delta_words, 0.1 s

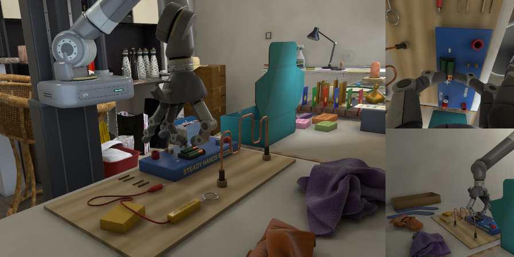R -16 231 763, 7 100 -5, -76 9 64, 14, tips 0 -20 158, 30 124 157, 0 17 160, -30 124 157. Base. Camera 1098, -1 25 97, 100 3 0

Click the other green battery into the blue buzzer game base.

R right 8 up 3 near 8 close 1t500500500i500501499m500500500r500500500 B500500500
